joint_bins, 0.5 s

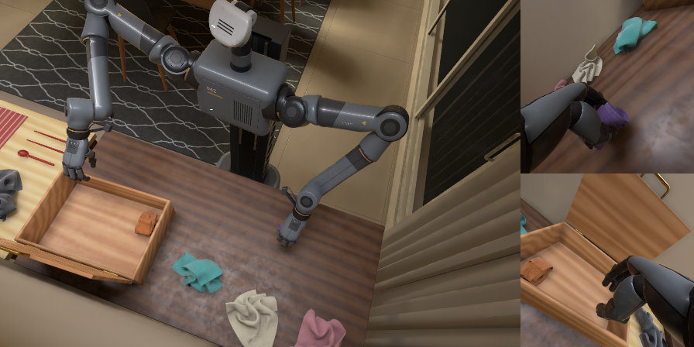R joints 70 117 -84 136 67 -34 46, 515 -356 1043, 4 1 -100, 99 12 4, 34, tips 17 22 123, 26 72 124, 6 72 125, -15 72 121. L joints 46 116 -104 139 -1 -24 95, 372 347 872, -10 0 -100, -99 6 10, 24, tips 17 -28 123, 25 -68 125, 6 -67 124, -14 -63 121. Torso joints 682. Base. Camera 774 319 2074, -44 -12 -89, -40 91 8

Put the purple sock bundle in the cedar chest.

128 128 128 128 128 128 128 90 128 128 128 128 128 128 128 128 128 128 128 128 150 112 162 146 229 82 73 62 128 128 128 128 128 128 128 128 128 128 128 128 128 128 128 128
